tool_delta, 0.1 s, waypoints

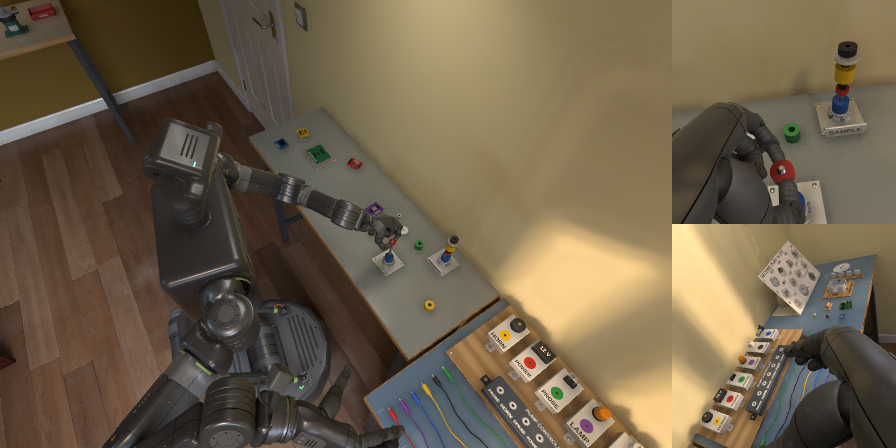R 51 642 94, 65 54 54, 62 4 -78, 96, tips 15 -12 123, 21 106 124, 4 106 125, -13 107 122, -28 104 102. L 170 989 592, 34 88 -32, -70 1 -72, 7, tips 18 -31 106, 18 -62 108, 7 -44 66, -10 -42 58, -21 -41 53. Base. Camera 1962, -1 83 56, 100 1 0

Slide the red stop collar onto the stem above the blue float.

R500500500500500500500 L487500526500500500493t500498499i501504499m500499499r500500500l500500500 B500500500
